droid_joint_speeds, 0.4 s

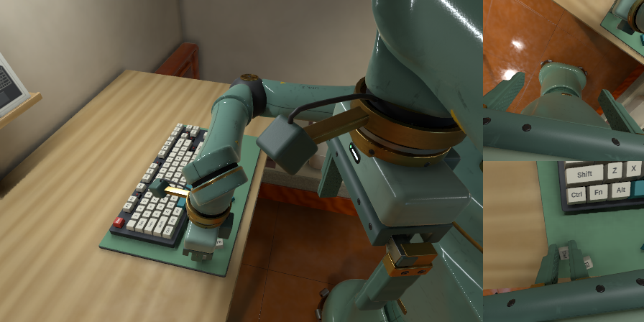R joints 111 23 -80 104 -144 122 47, 576 -68 34, 18 -3 -98, -17 -99 0, 16. L joints 158 25 -83 104 -91 130 -140, 412 76 292, 0 0 -100, 0 -100 0, 110. Torso joints 84. Base. Camera 533 227 537, -8 -72 -69, -100 8 3

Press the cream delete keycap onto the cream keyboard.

[0.19, 0.33, 0.04, 0.10, 0.27, -0.06, -0.61, 0.88, 0.00, 0.00, 0.00, 0.00, 0.00, 0.00, 0.00, 0.00, 0.000, 0.000, 0.000, 0.000]
